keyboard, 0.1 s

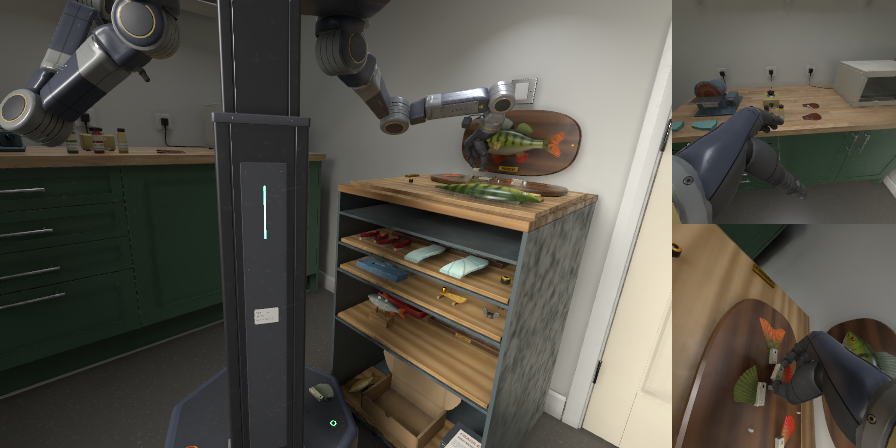R 475 78 1088, 32 94 10, -30 0 96, 11, tips 14 29 124, 15 66 126, 6 45 63, -10 43 56, -22 42 51. L -592 -151 1030, 23 76 60, 80 21 -56, 96, tips 15 12 123, 21 -106 124, 4 -106 125, -13 -107 122, -28 -104 102. Base. Camera 1010, 1 26 97, 100 -4 0

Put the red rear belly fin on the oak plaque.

R> d11 w1 q6 x11
